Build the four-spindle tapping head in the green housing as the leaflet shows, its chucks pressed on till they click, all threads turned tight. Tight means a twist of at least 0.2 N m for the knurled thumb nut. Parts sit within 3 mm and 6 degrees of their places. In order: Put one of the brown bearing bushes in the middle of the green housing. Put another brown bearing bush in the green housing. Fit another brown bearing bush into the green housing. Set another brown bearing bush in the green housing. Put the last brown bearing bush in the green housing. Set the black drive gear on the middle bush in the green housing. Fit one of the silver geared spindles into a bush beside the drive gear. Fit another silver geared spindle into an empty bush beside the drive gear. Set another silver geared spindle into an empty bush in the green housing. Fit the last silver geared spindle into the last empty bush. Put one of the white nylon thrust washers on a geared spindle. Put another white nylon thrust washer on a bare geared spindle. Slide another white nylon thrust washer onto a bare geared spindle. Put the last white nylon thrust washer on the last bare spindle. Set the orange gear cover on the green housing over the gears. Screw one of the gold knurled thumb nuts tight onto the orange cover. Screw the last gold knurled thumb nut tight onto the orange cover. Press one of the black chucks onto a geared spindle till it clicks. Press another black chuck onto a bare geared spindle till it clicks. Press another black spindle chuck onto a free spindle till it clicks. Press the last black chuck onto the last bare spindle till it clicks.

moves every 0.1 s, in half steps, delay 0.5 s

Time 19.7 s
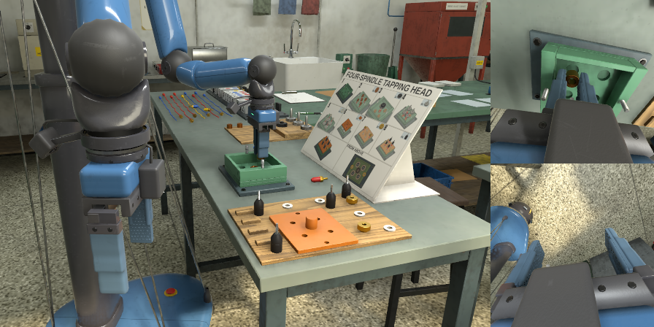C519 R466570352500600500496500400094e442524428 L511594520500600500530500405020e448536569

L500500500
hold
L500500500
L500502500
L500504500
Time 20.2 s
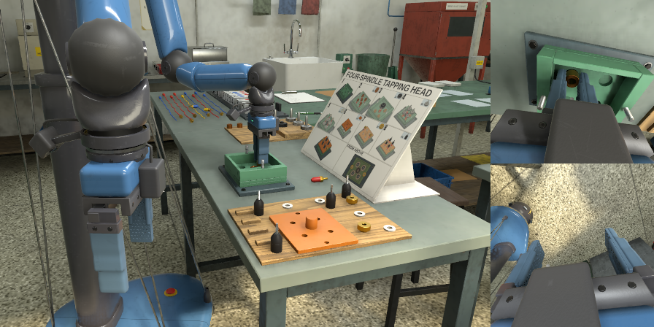C519 R466570352500600500496500400094e442524428 L511596520500600500530500405020e448536570

L500502503
hold
L500502500
hold
hold
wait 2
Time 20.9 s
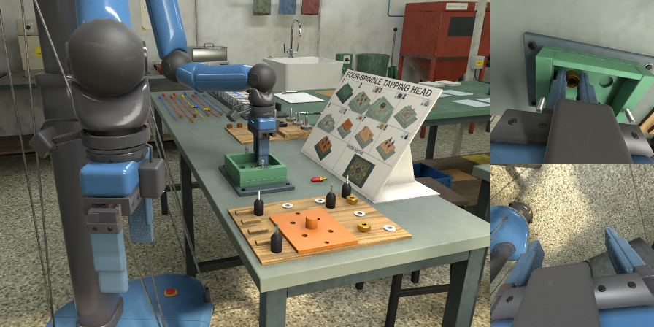C519 R466570352500600500496500400094e442524427 L511597520500600500530500405020e448536570

hold
L498498501
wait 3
L500506500
L500510500500500500510
L500506500500500500508
hold
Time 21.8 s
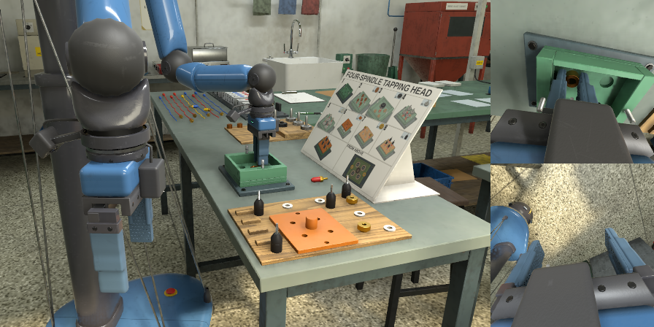C519 R466570352500600500496500400094e442524427 L511597520500600500530500405020e448536570

hold
hold
hold
L498478501
L498452501
